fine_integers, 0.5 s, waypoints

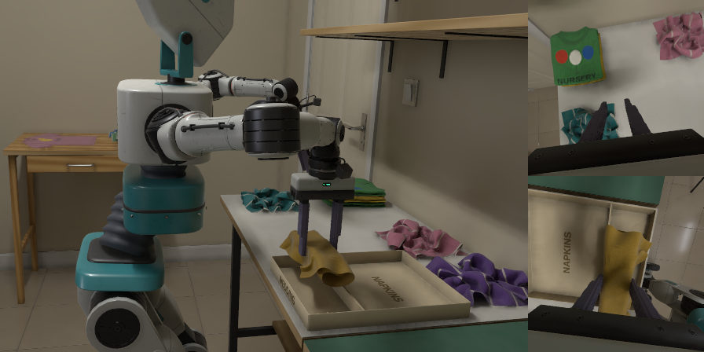R 358 -277 92, 0 1 -100, -100 1 0, 58. L 505 259 150, 34 -1 -94, -1 -100 0, 40. Base. Camera -30 -1318 513, 23 94 -23, 97 -23 5
35844,-27741,9207,-22115,22235,44,5838,50472,25942,14958,30896,-178,5398,4021,0,0,0

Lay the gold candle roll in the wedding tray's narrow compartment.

35014,-31052,7842,-22172,22271,2,4846,50466,25971,14942,30905,-173,5403,4021,0,4,-2
